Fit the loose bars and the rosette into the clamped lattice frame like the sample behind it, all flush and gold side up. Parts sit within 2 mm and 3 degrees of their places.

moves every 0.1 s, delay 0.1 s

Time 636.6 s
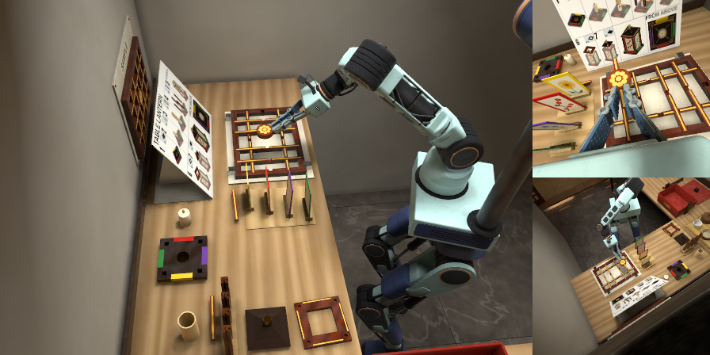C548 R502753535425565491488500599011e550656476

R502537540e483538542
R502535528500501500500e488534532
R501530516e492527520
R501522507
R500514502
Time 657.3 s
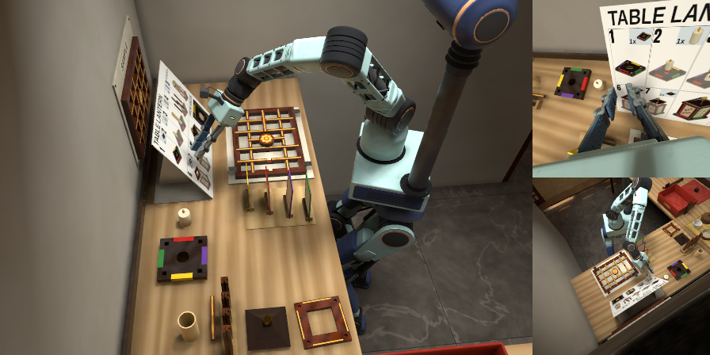C548 R441744497444576468450500586023e535644471

R503503454498472501500e487509501
R503504453498474501500e486511499
R502505453498474501500e485513497
R502506451497474501500e483516496
R502508451497475501500e483519495
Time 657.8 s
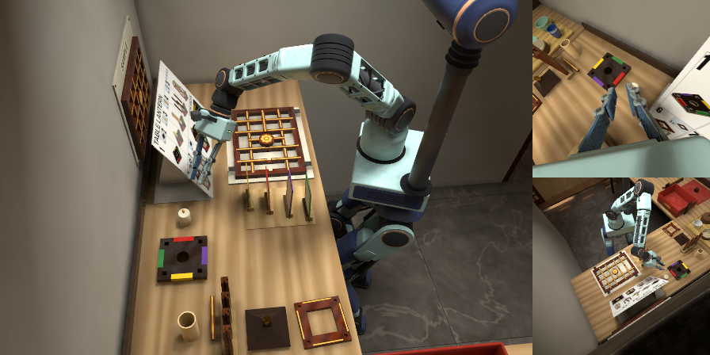C548 R442746471467575442413500549023e528649470

R502509451497476501500e483520494
R502509450496476501500e481523493
R502511449496476500500e481526493
R501513449496477500500e481529493
R501515449496479500500e481533492
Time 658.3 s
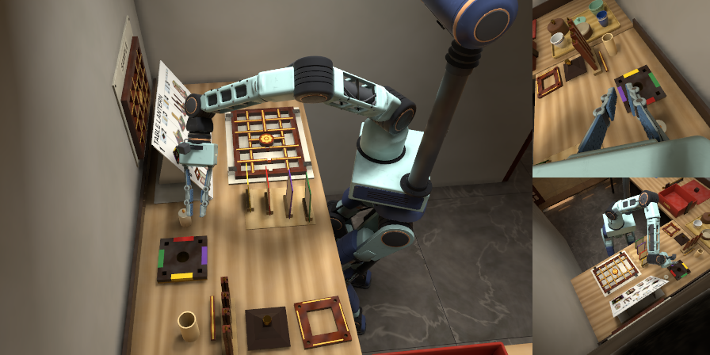C548 R443751443497571430400500504023e518661467

R501517449495480500500e480537492
R501520450495481500500e480541494
R500523453496483499500e480546497
R500528457496486499500e481550498
R499532464497489500500
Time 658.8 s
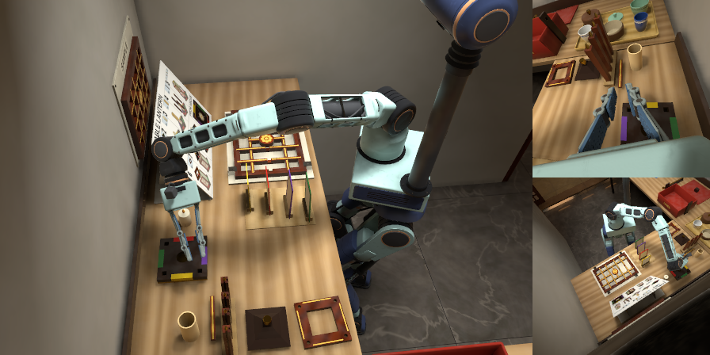C548 R444761415526566430406501465023e507683463

R499532475498494500500
R499530485
R498522493
R499514497
R499506500
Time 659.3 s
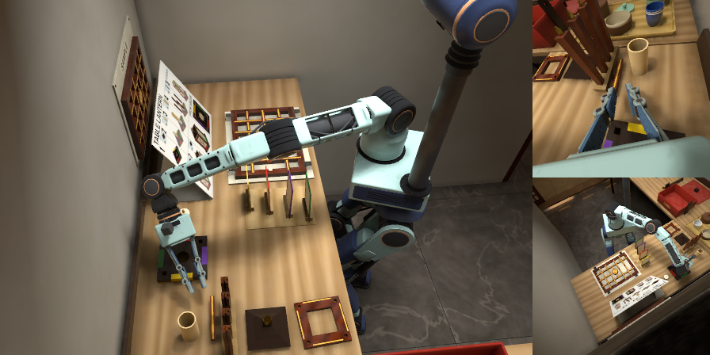C548 R444777403535564432411501455023e501703464

hold
hold
R500500500
R501501500
R506502503
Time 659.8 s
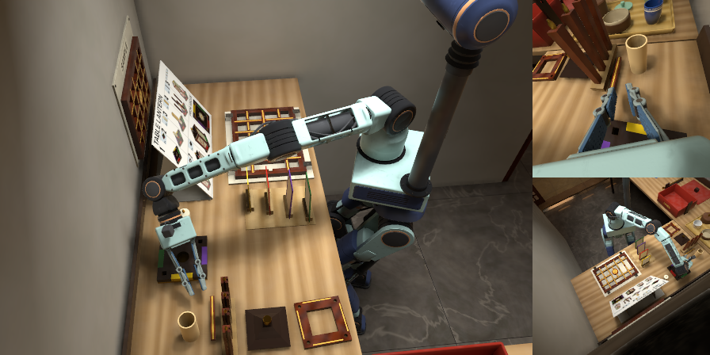C548 R444779403534564432410500455023e501704464

R510505506
R512508507500501500500
R512512507500501500500
R509512504
R505512502
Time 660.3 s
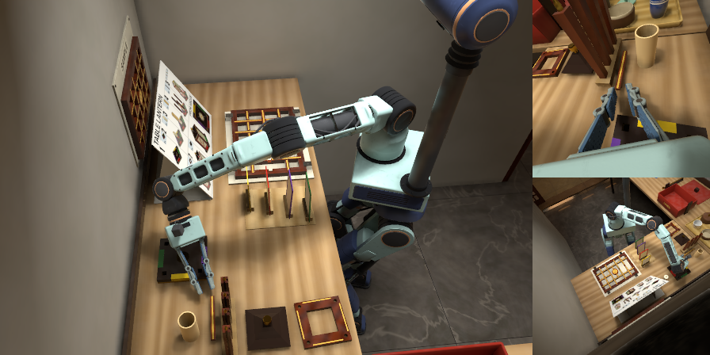C548 R449783406533564431410500456023e503699461

R502510501500500500500
R500507501
hold
R500501500
hold
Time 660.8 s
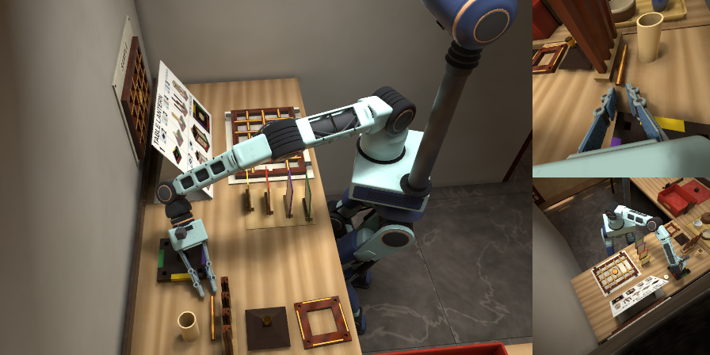C548 R450787406533564431410500456023e503700461

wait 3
R499500497500500500507
R499501493
R501502491e503505494
R504501490
R505500489
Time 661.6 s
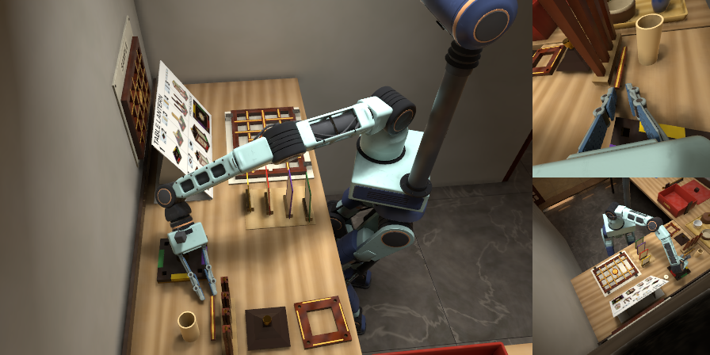C548 R450787403533564431410500456025e504702460

R505500490
R504500493
R502500495
R499500496
R497501496
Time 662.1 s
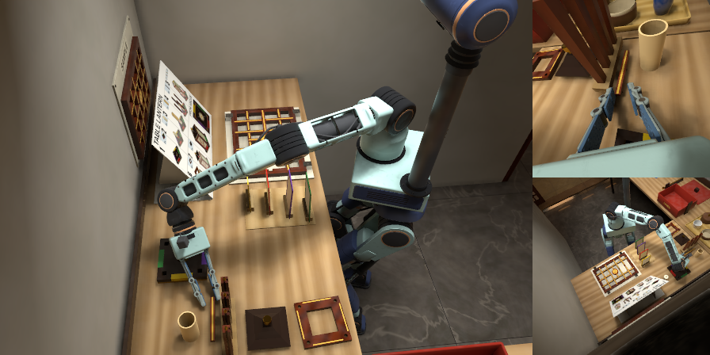C548 R452787400533564431410500456030e505701458

R493501496
R489500496500500500500
R487500495
R488501495
R490501495
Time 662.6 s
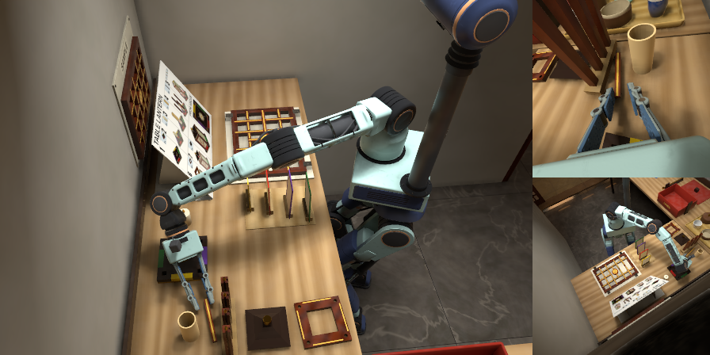C548 R448787397534564431410500456030e503707460

R492501496
R495500497
R499500499
R503500501
R506500503
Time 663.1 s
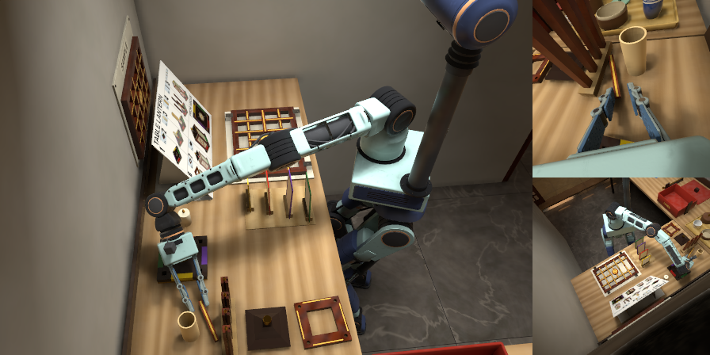C548 R445787396534564431410500456030e501712463

R505500502
hold
hold
hold
R503500496501500501495
R505500491502499501493
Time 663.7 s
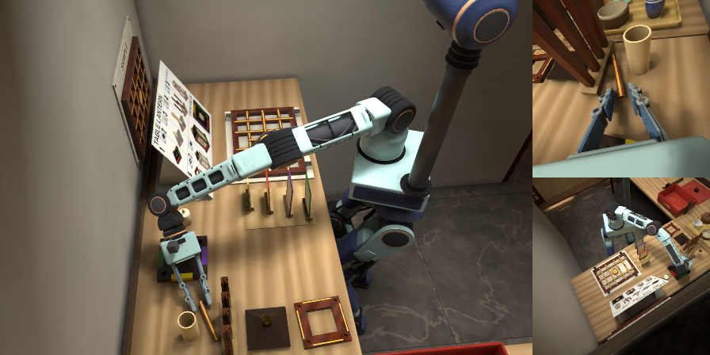C548 R446787396533564431410500456030e502709461

R507500487503499501500
R506500489
R505499492502500501500
R502500495
R501500497
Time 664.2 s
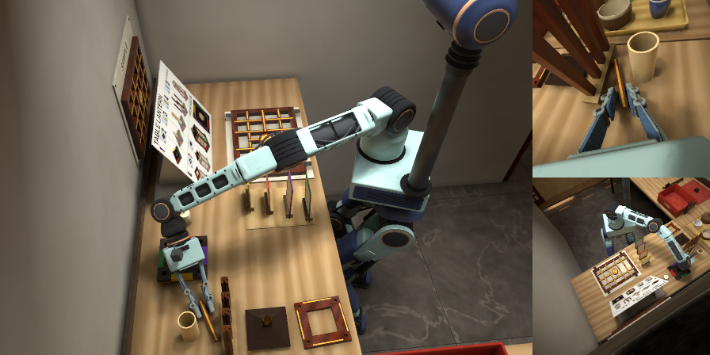C548 R449787391533567433410500456023e505706457

hold
hold
R500500500500500500477
hold
hold
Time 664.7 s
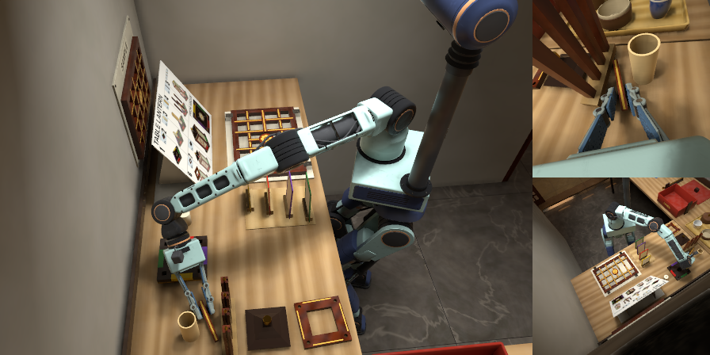C548 R450787390532568434410500456020e505706456

hold
hold
hold
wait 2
R500493500
R500484501
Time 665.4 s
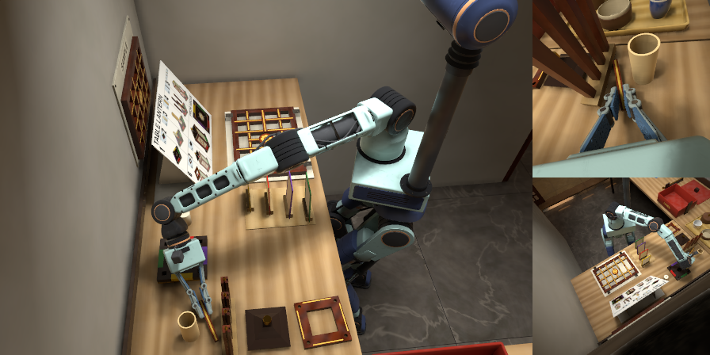C548 R450787390532568434410499456011e505706456

R499475505
R496470511500501500500e503479500
R492468525500502500500e503475504
R491470538501502500500
R491473548501503500500
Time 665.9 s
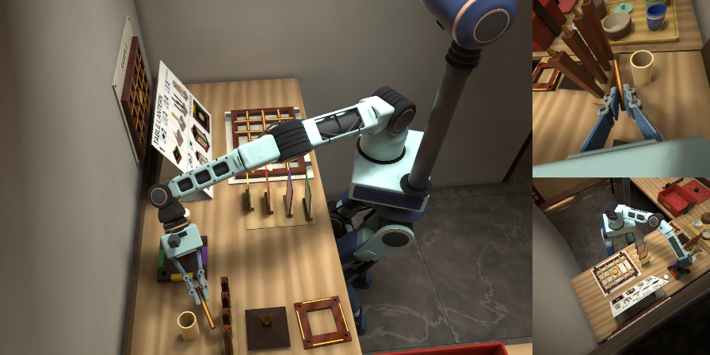C548 R448774396531568433410499457011e507695457

R495475550501504500500
R506475547500504499500e509466509
R517474541500504499500e516462503
R529473532501504500500
R537472524501504499500
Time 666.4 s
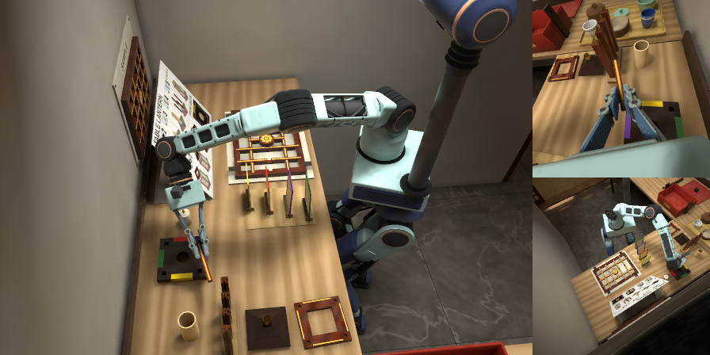C548 R449759422525568431406499465011e511676462

R540474518500503499500
R539477514500502499500
R534481511500501499500e527473501
R526485508
R517491505
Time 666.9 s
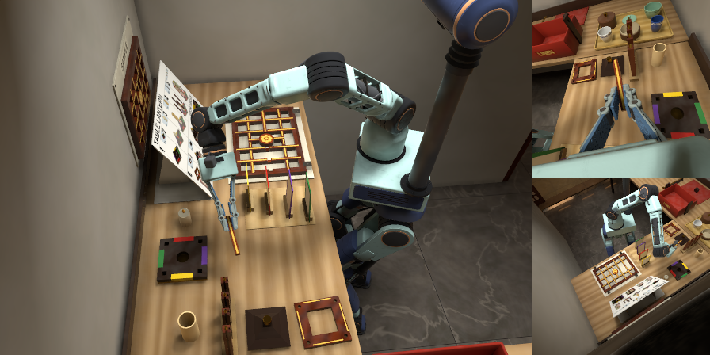C548 R469746432520567429404499472011e527654463

R510495503501500499500
R504498501
R501500500
hold
hold
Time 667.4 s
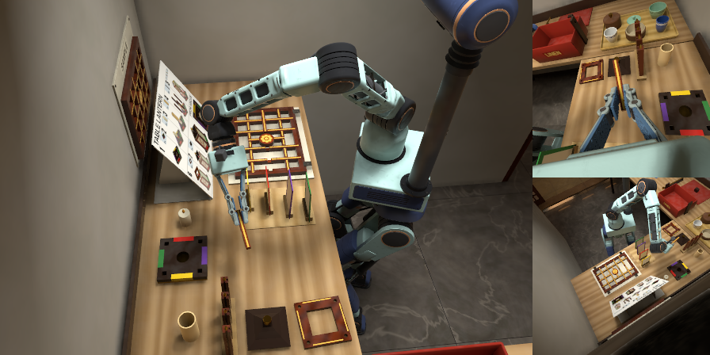C548 R474743434520568429404500472011e532650464

hold
B500498500
B502493500
B504488500
B506483500
B508479500
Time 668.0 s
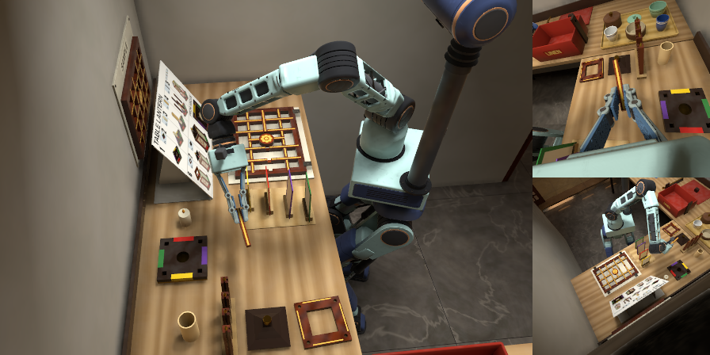C548 R474743437520568429404500472011e531650467

B510475500
B510472500
B511469500
B512467500
B513465500
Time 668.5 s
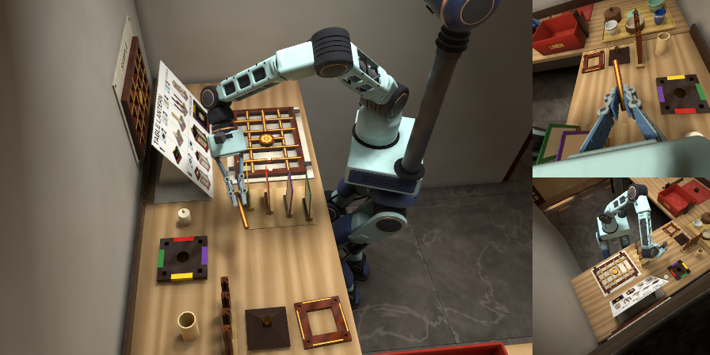C548 R473743451520568429404500472011e530650482

B513463500
B513463500
B513464500
B513465499
B513466499
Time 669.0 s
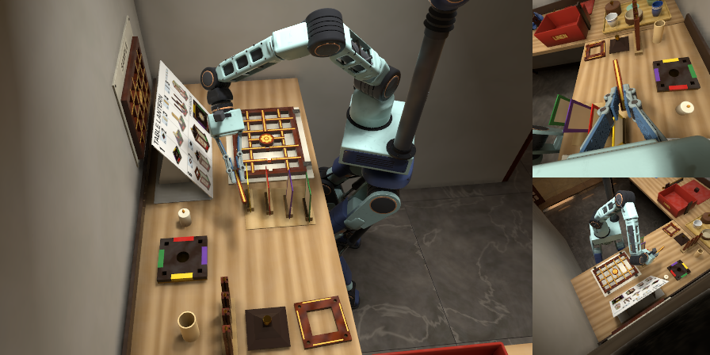C548 R470743473520568429404500472011e528650503

B512469500
B511471500
B509475500
B507479500
B506483500
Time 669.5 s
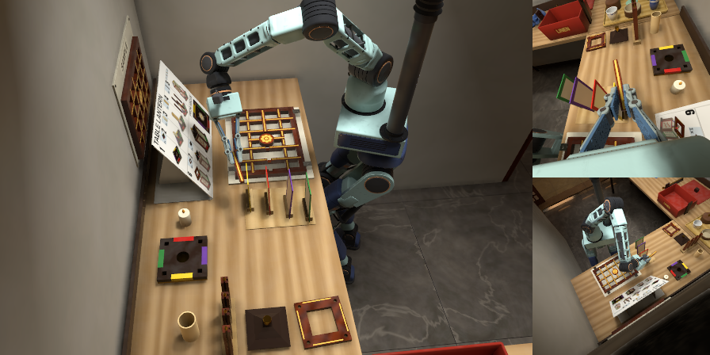C548 R468743491520568429404500473011e526650521

B505487500
B503493500
hold
hold
R503501507
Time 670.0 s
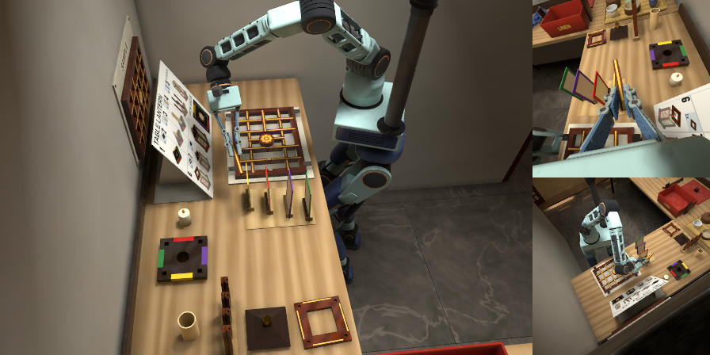C548 R468743497520568429404500473011e525650527

R508501518500501500500
R514504532499502500500
R520508544499503500500e500493513
R523512551500505499500e497494514
R525517551500506499500e494497515
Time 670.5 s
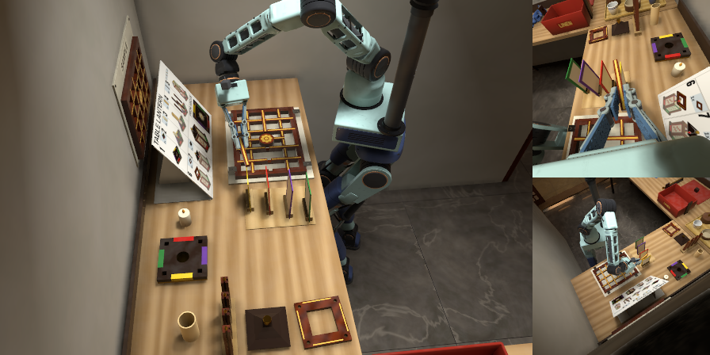C548 R474745510517567428403499476011e526647532

R526525547501506500500e488503513
R526533541501506500500e482509511
R525540534501505499500e475517509
R522543528501504499500e471523507
R515540518502503500500e473525504
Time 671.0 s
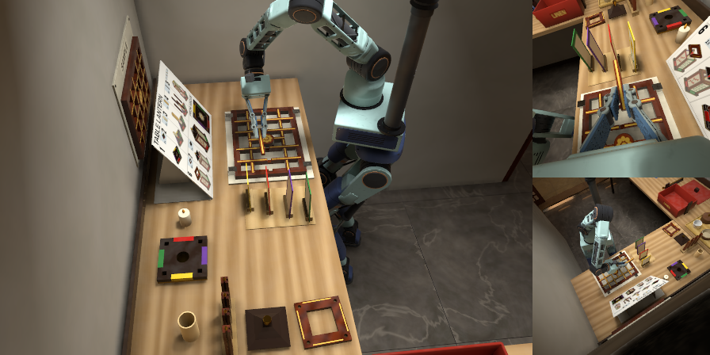C548 R488761534509567426401500487011e517650539

R509534510e478524501
R504524504
R501515501
hold
R500501500500500500500
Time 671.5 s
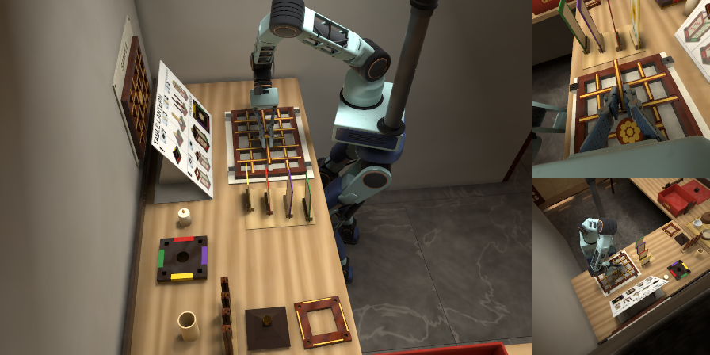C548 R493777540507568427401500490011e506661541

R500500500
hold
R500501500
R501504499
R502508498500499500500
R501508498
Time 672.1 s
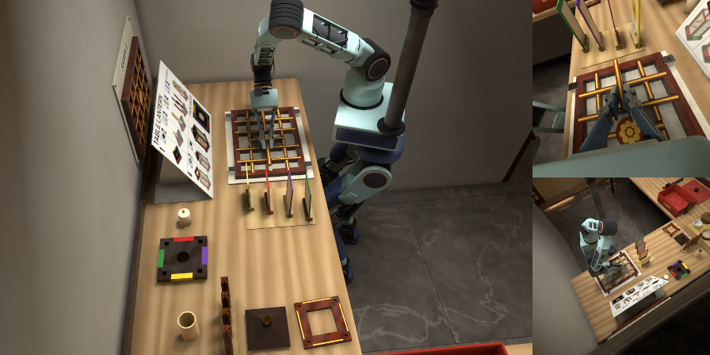C548 R493778540507568427401500490011e506662541

R500506499
R500506500
R500508501
R500508501
R500507500501500501500
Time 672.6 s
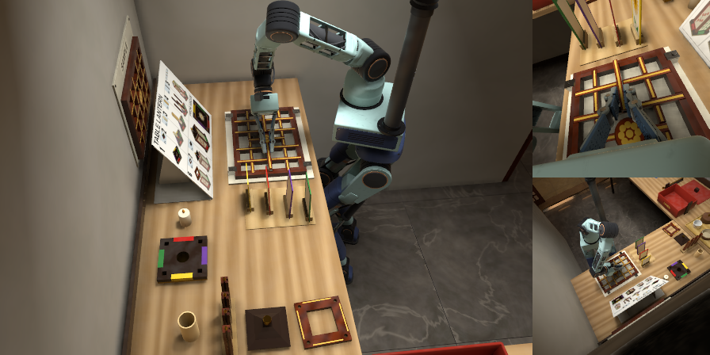C548 R493783539508568427401500489011e503665541

R500504498
R500503498
R500502501
R500502504
R500503502
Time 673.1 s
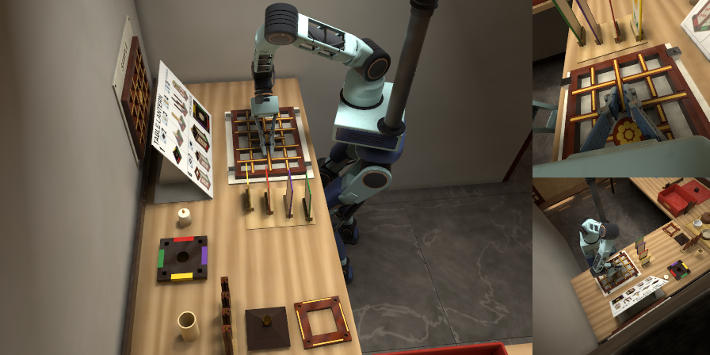C548 R493785539508568427401499489011e503667541

R500505501
R500505500
Re498505497
R500502500
R500500500
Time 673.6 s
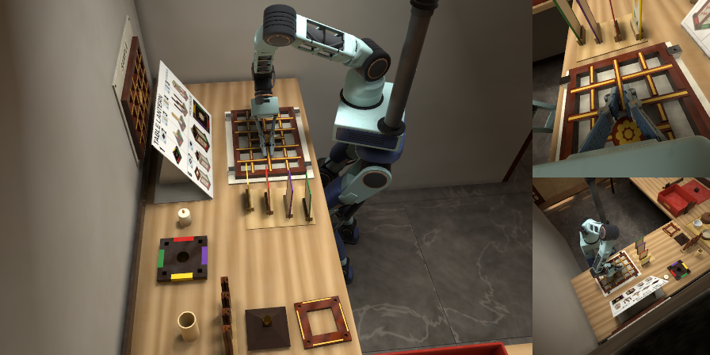C548 R493786539508568427401499489011e501668541

hold
hold
R500500500500500500519
hold
hold
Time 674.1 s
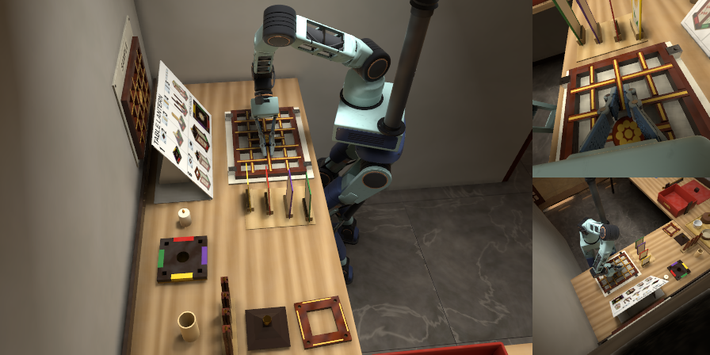C548 R493786539508568427401499489015e502668541

R500499500
hold
hold
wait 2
R500493500
R500484500
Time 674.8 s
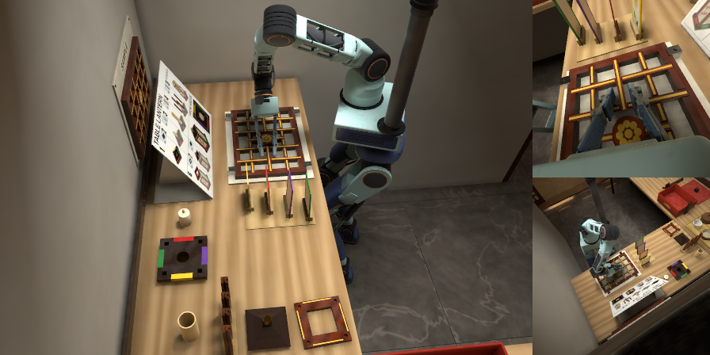C548 R493786539508568427401499489030e502668541

R500470503e517477498
R498459508500500499540e522471500
R497454518500500499540e522469509
R496455528500500500540e518473516
R496459533499499500540e513480518
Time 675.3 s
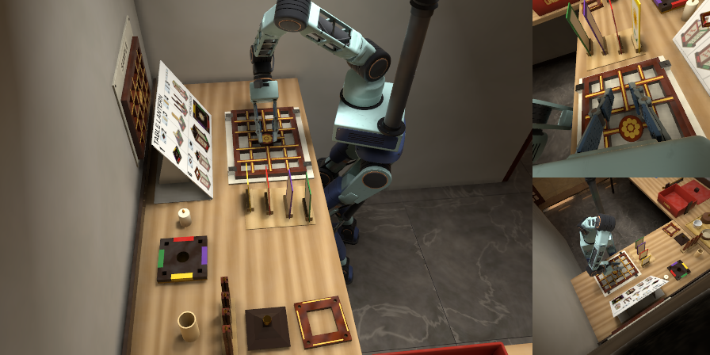C548 R492768543508569428401500489041e511655542

R496464532499499499540e508486518
R497470527499500499529e506490515
R498477521
R498485514
R498491509
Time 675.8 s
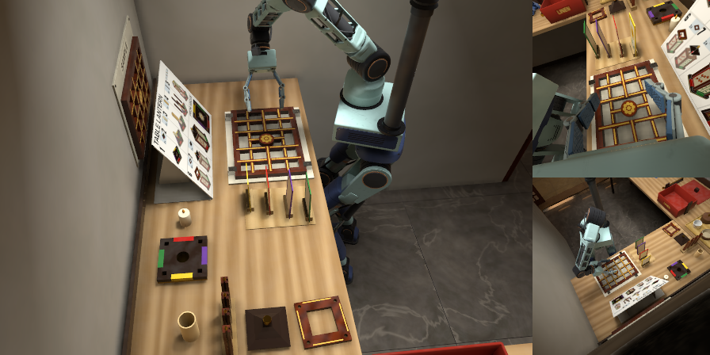C548 R491750559508568427401500489097e517646550

hold
R500499501
hold
hold
hold
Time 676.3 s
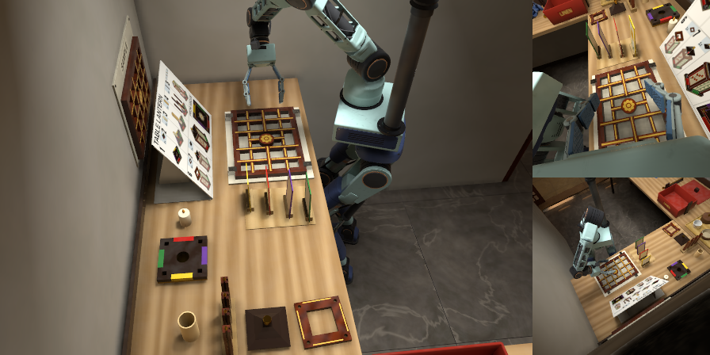C548 R491747561508568427401500489097e517646552

hold
hold
hold
hold
hold
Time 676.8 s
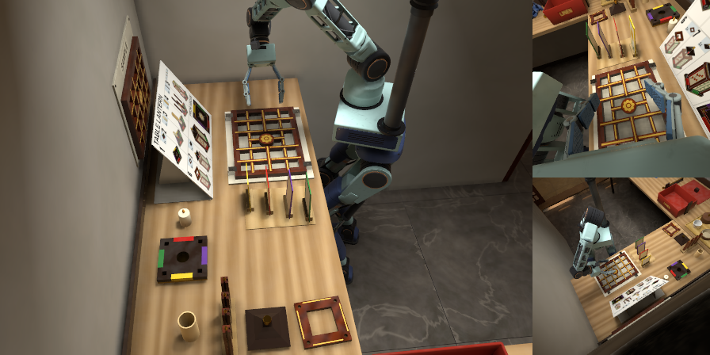C548 R491747561508568427401500489097e517646552

done
